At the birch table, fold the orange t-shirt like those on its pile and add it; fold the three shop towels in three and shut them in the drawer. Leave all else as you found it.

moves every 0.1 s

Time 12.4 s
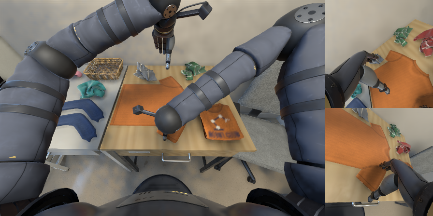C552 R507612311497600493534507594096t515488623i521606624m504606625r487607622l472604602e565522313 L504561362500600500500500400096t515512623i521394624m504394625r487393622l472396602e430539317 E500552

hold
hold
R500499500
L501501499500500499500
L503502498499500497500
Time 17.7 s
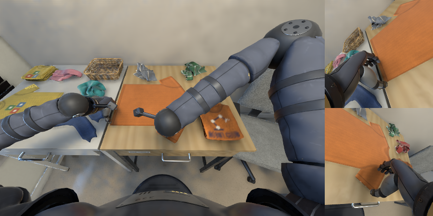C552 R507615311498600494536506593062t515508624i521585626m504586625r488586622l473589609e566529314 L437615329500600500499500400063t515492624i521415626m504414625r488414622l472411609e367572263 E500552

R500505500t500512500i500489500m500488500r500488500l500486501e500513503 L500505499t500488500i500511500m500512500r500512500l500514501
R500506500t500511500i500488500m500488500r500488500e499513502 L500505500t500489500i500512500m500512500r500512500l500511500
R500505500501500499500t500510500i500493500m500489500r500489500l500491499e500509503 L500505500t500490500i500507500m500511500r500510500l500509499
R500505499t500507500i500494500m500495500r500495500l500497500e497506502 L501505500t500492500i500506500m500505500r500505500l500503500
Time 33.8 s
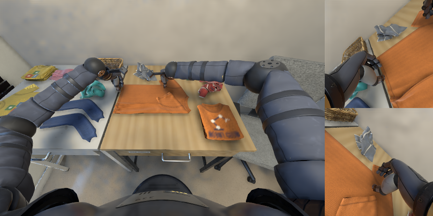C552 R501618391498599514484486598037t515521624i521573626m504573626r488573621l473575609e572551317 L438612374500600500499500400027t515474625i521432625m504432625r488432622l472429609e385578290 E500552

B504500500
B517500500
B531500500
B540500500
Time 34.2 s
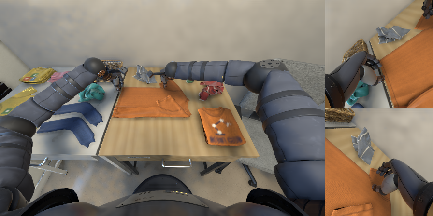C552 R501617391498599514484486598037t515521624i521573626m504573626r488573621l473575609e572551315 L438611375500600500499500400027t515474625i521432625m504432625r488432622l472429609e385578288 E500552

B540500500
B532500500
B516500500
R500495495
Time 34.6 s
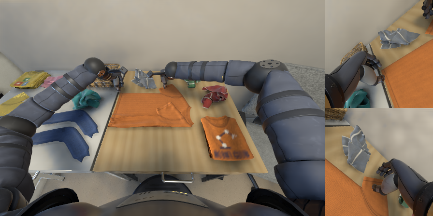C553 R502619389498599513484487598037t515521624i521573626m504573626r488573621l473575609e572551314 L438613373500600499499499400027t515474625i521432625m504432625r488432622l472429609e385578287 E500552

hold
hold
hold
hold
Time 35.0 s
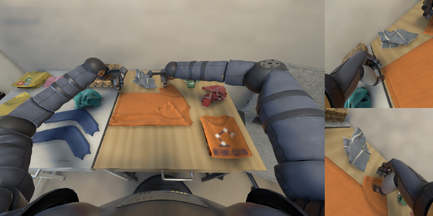C552 R502618391498599513484486598037t515521624i521573626m504573626r488573621l473575609e572551317 L438612374500600500499500400027t515474625i521432625m504432625r488432622l472429609e385578289 E500552

hold
hold
R502500499499499500500t500503500i500497500m500497500r500498500l500497500 L500501498t500502500i500499500m500499500r500498500l500499500
R504504502498497499500t500504499m500498499r500497500 L500507501
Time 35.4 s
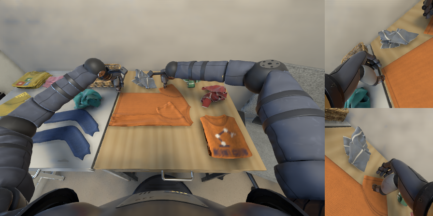C552 R502618391498599512482487598034t515522624i521571626m504571626r488572621l472574609e572551317 L438612375500600500499500400028t515475625i521432625m504431625r488431622l472429609e385579290 E500552

R506507504497495499500t501512498i500493499m500496499 L500512504i500499500m500499500r500499500
R507507505496494499500t500503500i500498500m500499500 L500514504
R508507504496493499500t500508499i500495499m500497500 L500514502
R507507504496493499500t499495501i500502500m500500501 L500514502
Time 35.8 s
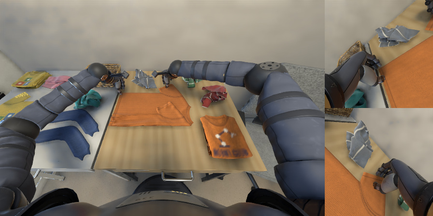C552 R505621392499600506473493596022t516530623i521566625m504568625r488570621l472572609e573552317 L438618376500600500499500400030t515476625i521431625m504431625r488430622l472429609e386581289 E500552

R507508505496493499500m500501500 L500514503
R507508504496494499500 L500515503
R506506503497495499500 L500512502501500500500
R504503503498496499500 L501507501
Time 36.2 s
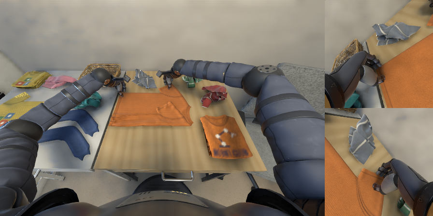C552 R508624394500600501464499593030t515525624i521569625m504570625r488570621l472572609e573555316 L438624377500600500499500400030t515476625i521431625m504431625r488430622l472429609e387583289 E500552

R502501501499498500500 L500503500
L500501500
hold
hold
R500502500 L500502500
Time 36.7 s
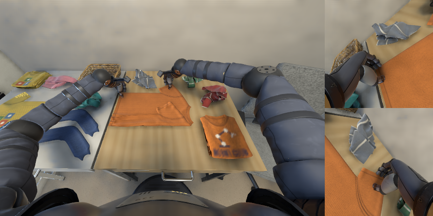C552 R508625394500600500463500593030t515525624i521569625m504570625r488570621l472572609e573555317 L438625377500600500499500400030t515476625i521431625m504431625r488430622l472429609e387584289 E500552

R499506501 L500506501
R499509502 L500508501
R499509503 L500508501
R500506502 L500507501
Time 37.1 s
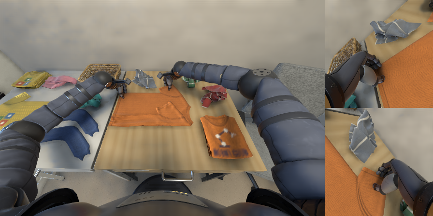C552 R508628395500600500463500593030t515525624i521569625m504570625r488570621l472572609e571558317 L438628377500600500499500400030t515476625i521431625m504431625r488430622l472429609e388585289 E500552

R500504500 L500505500
R500504500 L500504500
R500504500
L500505500
R500505500 Lm500499500
Ri501501501m500500501
hold
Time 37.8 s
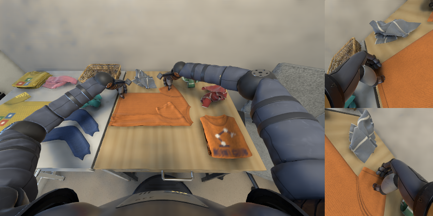C552 R508628396500600501463499593030t515525624i521569626m504570625r488570621l472572609e571558317 L438629378500600501499501400030t514476624i521431625m504430625r488430622l472429609e388585289 E500552

L500504501t501500500
Rt501499500
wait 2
R500505499t500504501i500494500m500494500r500496500l500495500 L499504500t501495500i500504500m500504500r500505500l500505500
R501505498 L499504498
R501505497t500505500i500493500m500494500r500496500l500495500 L500504497i500504500m500505500r500505500l501505500
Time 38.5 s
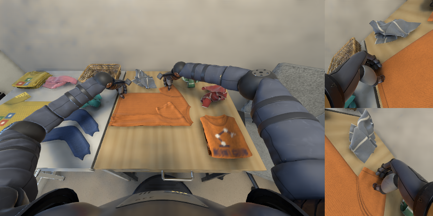C552 R508628395499600501463499593024t515526625i521565626m504565626r488567621l472569609e571558317 L438628378500600501499501400025t515474624i521434625m504433625r488434622l472432609e388585289 E500552

R501505497t500507500i500493500m500494500r500496500l500495500 L500504497t500495500i500504500m500504500r500505500l501505500
R502505497i500494500m500494500r500496500l500495500 L500505498i500504500m500504500r500505500l500505500
R502505497t501506500i500493500m500494500r500496500l500495500 L499505497t501496500i500505500m500504500r500505500l500505500
R502505497t501507500i500493500m500494500r500496500l500495500 L499505497t501495500i500505500m500504500r500506500l500505500
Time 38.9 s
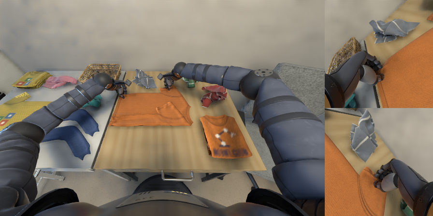C552 R508628394499600501463499593010t514532625i521557626m504558626r488562621l472563609e572558317 L438629376500600501499501400016t514469624i521438625m504438625r488440622l472438609e387586288 E500552

R502505497t501506499i500493499m500494499r500496500l500495500 L499505497t501496500i500505500m500504500r500506500l500505500
R502505497t500507499i500492498m500494499r500496500l500495500 L500505497t500496500i500505500m500504500r500506500l500505500
R502505497t500506499i500493498m500495500r500496500l500495500 L500505497t500496500i500505500m500504500r500506500l500505500
R501505498t500505500m500495500r500496500l500495500 L500506497t500496500i500506500m500505500r500506500l500505500
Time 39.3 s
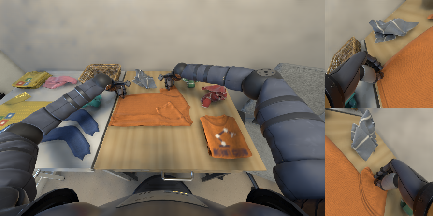C552 R509628393499600501463499593000t515537625i522552626m504552626r488557621l472556609e574557317 L438628375501600501499501400006t514464624i521444626m504443625r487447622l472445609e386586287 E500552

R501505498t500501500i499499500m500495500r500496500l501495500 Lt501496500i500506500m500505500r500506500l500506500
Rt502515495i498491497m500495498r500491500l501494500 L499506499t501495500i500507499m500505500
Rt504530486i497483492m501492495 Lt501494500i500503499m500505500l501503500
R501505500t506540478i497476488m501489493 Lt501496500m500506500
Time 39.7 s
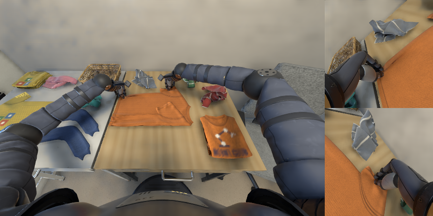C552 R509628392500600501463499593000t514539625i522550626m504550626r487549622l473550609e574557317 L438628375501600501499501400001t514463625i521448626m504447626r487453622l472450609e386586287 E500552

Rt506539479 L499506499t501496499i500502499m500502499
Ri495479489 Lt502481493i499511496m501505497
Lt504467485i498518492m501509495
Lt506458477i497523488m501512493
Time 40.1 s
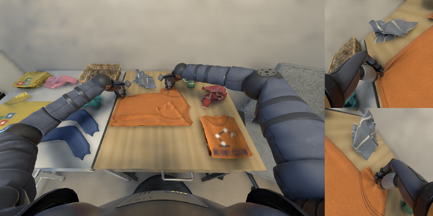C552 R509628392500600501463499593000t514541624i522550625m502550625r488547621l473549609e574557317 L438628375500600501499501400000t515462625i521450626m504448626r487453622l473451609e386586287 E500552

Ri496478489
Lt505459478
Lm502511494
Rt506538479m503488494 Li496524488
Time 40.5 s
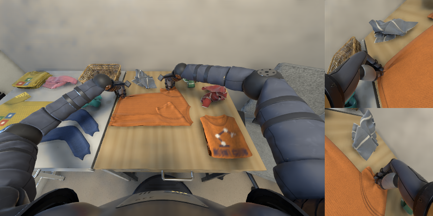C552 R509628392500600501463499593000t514541624i522549625m502550625r488547621l473549609e574557317 L438628375501600501499501400000t515460625i522449626m502449625r487453622l473451609e386586287 E500552

hold
R501502501500501500500 L499504500
R500497500500502500500 L499502500500499501500
R500490497501504500500 L499499499502499501500
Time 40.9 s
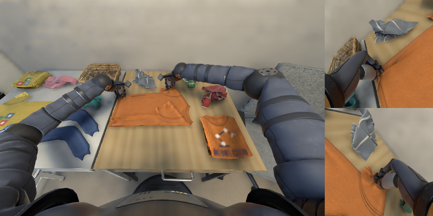C552 R509627391500600501465499594000t516541624i523549625m508551626r488547621l473549609e575557316 L438628374500600502499502400000t514453623i521454624m502448626r487453622l473451609e386586287 E500552

R500482494503506501500t504538479 L499495498503500500500t506468481m503513494
R501477491504507501500 L499492496504500500500
R500477488504507501500 L500491495504500501500t507470482
R500480486504506501500 L501491495504500500500
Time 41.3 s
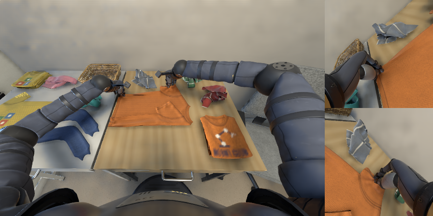C552 R509618387498600507475493597000t516541624i522549625m508551626r488547621l473549609e579552315 L438625373500600507499507400000t513451622i522454624m501447626r487453622l473451609e384585285 E500552

R500483484503506501500e510485496 L500492494504500500500
R500485481503506501500e510488496 L500494493504500500500
R500486479503506500500e510493496 L500494493504500500500
R500488478503506500500e507493497 L500494493504500500500
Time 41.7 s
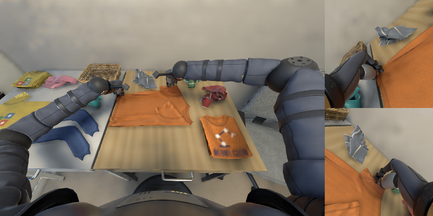C552 R509611379498599513485487598000t516541624i522549625m508551626r488547621l473549609e584547313 L438622370500599514500514401000t513451622i522454624m501447627r487453622l473451609e382585282 E500552

R500491477503506501500e506492497 L500496492504500500500
R500493476503506501500e507497497 L500497492504500500500
R500494476503506500500e505499498 L500497492504500500500
R500497476503505500500e502498499 L500499492504500500500
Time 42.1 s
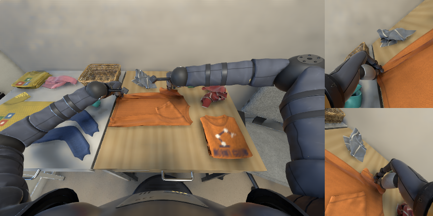C552 R509608368499598518494482598000t516541624i522549625m508551626r488547621l473549609e587545312 L438620367500598520499520402000t513451622i522454624m501447627r487453622l473451609e379585278 E500552

R500500475503505500500 L500501492504500500500
R499502475503506500500 L500501492504500500500
R499504475503506500500 L500501492503500500500
R499505476503506499500 L500502492503500500500
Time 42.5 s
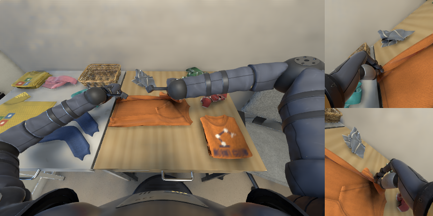C552 R509609357500597523502477597000t516541624i522549625m508551626r488547621l473549609e587546312 L438621363500597526500526403000t513451622i522454624m501447627r487453622l473451609e377585274 E500552

R500507476503506499500e490503504 L500503492504500500500
R499509477503506500500 L500503492505500500500
R499512478504506500500 L500505492505500500500
R500516480504507499500 L500507493504500500500
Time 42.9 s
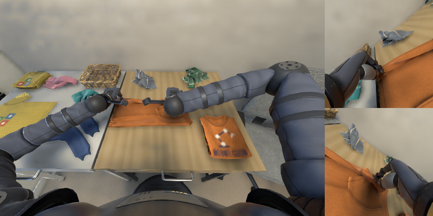C552 R509614348503596529511471595000t516541624i522549625m508551626r488547621l473549609e582550314 L438623360500595532499532405000t513451622i522454624m501447627r487453622l473451609e375587270 E500552

R500518483504507499500 L500507495504500500500
R499521486504507499500e481517505 L500508496505500500500
R499522489504508499500e480516505 L500509496505500500500
R499520492503507499500 L500508496504500500500
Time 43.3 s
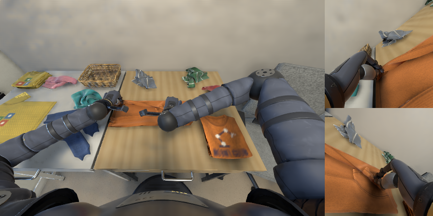C552 R509622342508594534522465591000t516541624i522549625m508551627r488547621l473549609e575557316 L438626358500592539500539408000t513451622i522454624m501447627r487453622l473451609e375588266 E500552

R500516495502505499500 L500507498503500500500
R500511497502503499500 L501505499502500500500
R500505500
L500502500
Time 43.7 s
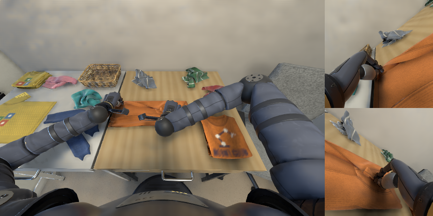C552 R509626341510593536525462589000t516541624i522549625m508551627r488547621l473549609e571562316 L438627358500591542499542409000t513451622i522454624m501447627r487453622l473451609e375590265 E500552

hold
L500501500
hold
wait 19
R500500499496501501500t504537480 L500500499496500500500t507471483
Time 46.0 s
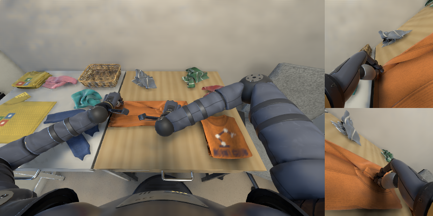C552 R509626341510593535525464590000t516541624i522549625m508551627r488547621l473549609e571562316 L438628358500591541500541409000t513451622i522454624m501447627r487453622l473451609e375590265 E500552

R500500498492501503500t503527486i497486493m496491494r499505501l499505501 L500500498492500500500t506481489i498510495m504508495r500495500l499496500
R499499499491501503500t500503497i499503499m496505498r499514501l499510501 L500499498491500500500t503504499i500494500m503496498r500490500l498487501
R499499499491501503500t500485500i499517500m497516499r500517500l499519501 L500499498491500500500t502523503i500479502m502488499r499482501l499482500
R499499498492501503500t500481501i500519500m500516500l500520500 L500499497491500500500t501527504i499479501m502487499r500480501l500483500
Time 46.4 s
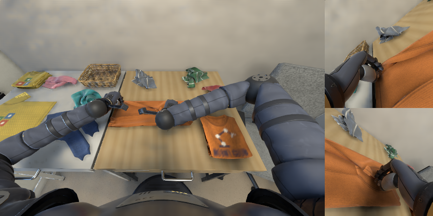C552 R508626340506597522528477593010t515535624i522559625m504561625r487562622l471563611e574562316 L438628356500596528500528404007t514462623i522442625m503438626r487439623l471436610e375588267 E500552

R499498498492501502500t501481501i498518499m500514500r501509499l501512499 L501499497491500500500t502526503i499480500m502487499r500488499l501490499
R500498498491501502500t500492500i499507500m500506500r500507500l501505499 L500498498491500500500t501510501i498487499m501490499r501495499l501494499
R500499498491501503500t500499500i499501500m500502500e506495499 L500499498490500500500t500505500i498491499m500497500
R499499498492502503500 L500499498491500500500m499501500r500499500
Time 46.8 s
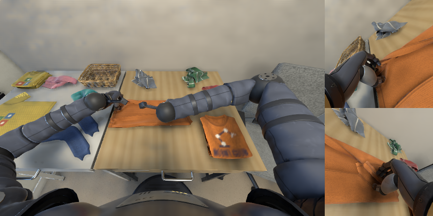C552 R508625338502600509530491595032t515523624i521570625m504570625r487570622l472572610e577560315 L438627355500599513499513401036t515478625i520425624m504427625r488431622l472428609e375586271 E500552

R499498498492501503500m500499500 L500498497491500500500t500496499i499495500m500499500r499500500l500501500e501493509
R499499498491501503500 L500498497491500500500t501488498i501503500m500501499
R500499498492501502500 L500499498491500500500t502479496i501509500m500503499
R500500499495501501500 Lt502472491i500515498m500507498r501500500
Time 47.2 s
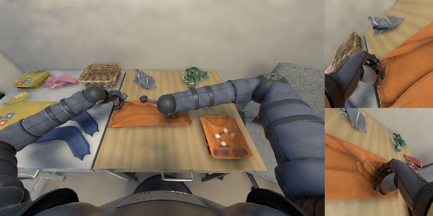C552 R507625337499600497532503595031t515524624i521570625m504569625r487570622l472572610e579560315 L438626353500600501499501400018t516462622i521430624m504429624r487431622l472429609e376583275 E500552

L500499500t502477491i500514497m500507498r501501500
Lt500492497i500507499m500505500r500503500l500503500
L500500500500500500500t499505503i500500501m500501501r500504500l500504500
L500500500t499508504i500499501r500504500
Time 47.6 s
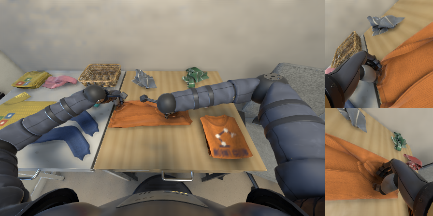C552 R507625337499600496532504595030t515524624i521570625m504569625r487570622l472572610e579560315 L438626353500600500499500400002t517452619i521437624m504434624r487434622l472432609e377583275 E500552

Lt499508504r500503500l500503500
Lt499507503i500498501r500503500
Lt499514503i500497501m500500501r500499500l500499500
Lt499517503i500495501m500497501r500494500l501494500
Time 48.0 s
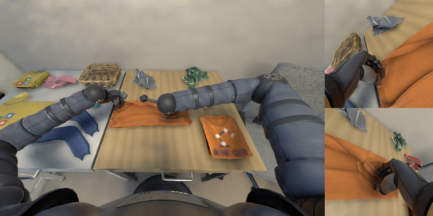C552 R507625337499600496532504595030t515524624i521570625m504569625r487570622l472572610e579560315 L438626353500600500499500400016t515465623i521434625m504434625r487435622l472433609e377583275 E500552

hold
Ll500496500
Lm500499500
hold
hold
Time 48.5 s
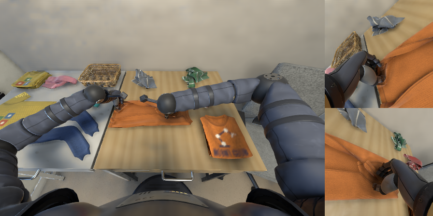C552 R507625337499600496532504595030t515524624i521570625m504569625r487570622l472572610e579560315 L438626353500600500499500400029t515475625i521431625m504431625r487430622l472428609e376583275 E500552

R500499500497499501500 L500497500
R500499499495499502500 L500493500
R499500497494499502500 L500489500
R498500495493499502500 L500487500
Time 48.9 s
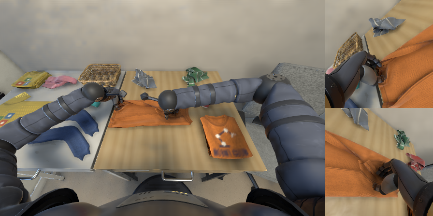C552 R507625336496599488530512594030t515524624i521570625m504569625r487570622l472572610e580560314 L438623353500600500499500400029t515475625i521431625m504430625r487430622l472428609e376582275 E500552

R496500491495499502500 L500487500
R495500488497498501500 L499489500
R495500486 L499491499
R495499486499498500500 L499492499
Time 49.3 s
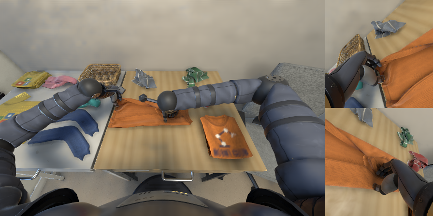C552 R505625330495599484528516595030t515524624i521570625m504569625r487570622l472572610e580561314 L438618353500600500499500400029t515475625i521431625m504430625r487430622l472428609e376581276 E500552

R495499486499497500500 L498492500
R495500486499497500500 L498493501
R495500486500497500500e496497502 L499493500
R495500486500496500500 L499493500
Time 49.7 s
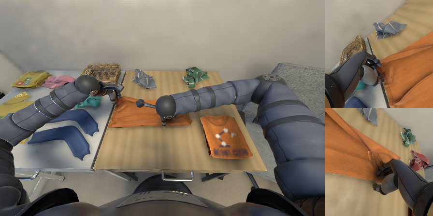C552 R502624324496599483523517596030t515524624i521570625m504569625r487570622l472572610e578561315 L437615353500600500499500400029t515475625i521431625m504430625r487430622l472428609e376579276 E500552

R496498487500494500500 L498492500
R498496488501492500500 L497492500
R500492491502491500500 L498493500
R501488494501491500500 L499494500
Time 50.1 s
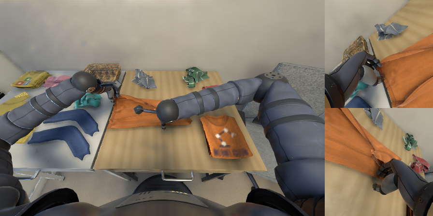C552 R502622319498599485511515598030t515524624i521570625m504569625r487570622l472572610e579560315 L436612353500600500499500400029t515475625i521431625m504430625r487430622l472428609e375578276 E500552

R502485497501492500500 L499495500
R502485498501493500500 L499496500
R502489498501494500500 L499497500
R501492499501496500500 L499498500
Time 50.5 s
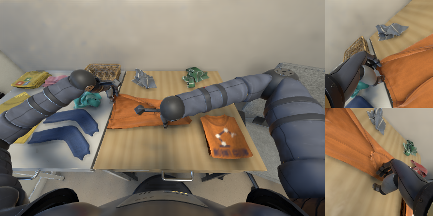C552 R503616319500599486501514599030t515524624i521570625m504569625r487570622l472572610e582556314 L435610353500600500499500400029t515475625i521431625m504430625r487430622l472428609e375577277 E500552

R501495500500498500500
hold
hold
hold
L500502497499500500500
